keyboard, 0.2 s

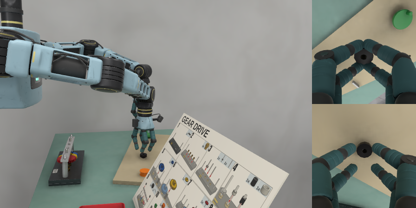R -40 365 1035, -1 100 -1, 58 0 -81, 22, tips 19 -19 131, 19 19 131, -19 19 131, -19 -19 131. L -58 286 1211, 0 100 0, 63 0 77, 0, tips 20 6 129, 19 -8 129, -19 -6 128, -19 6 129. Base. Camera 424, 1 17 98, 100 -3 0

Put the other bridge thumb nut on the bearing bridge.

-
